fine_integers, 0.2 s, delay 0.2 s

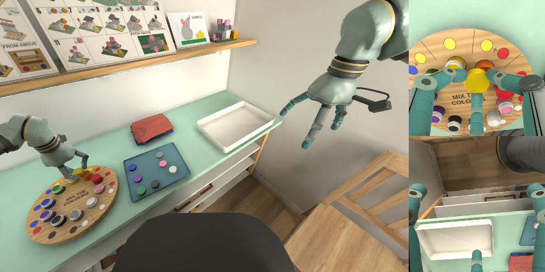R 423 -305 1114, 0 0 -100, 0 100 0, 142, tips 0 -82 147, 71 41 147, -71 41 147. L 439 528 862, 0 0 -100, 82 -57 0, 31, tips 0 24 146, 20 -12 145, -20 -11 145. Base. Camera 107 0 1381, 72 -1 -69, -1 -100 0
42277,-30508,111408,2,-31397,-14,14210,0,-8183,14667,7070,4081,14674,-7071,4080,14674,43946,52800,86247,-27835,-14540,-26,3070,0,2360,14557,2023,-1194,14529,-1990,-1148,14508,0,0,0

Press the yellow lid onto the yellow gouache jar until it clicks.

42285,-30510,111402,3,-31397,-4,14210,0,-8180,14669,7067,4080,14675,-7068,4079,14675,42610,56581,86196,-27211,-15673,-18,1617,0,827,13895,159,-70,13582,-190,-148,13708,-2,-2,-2
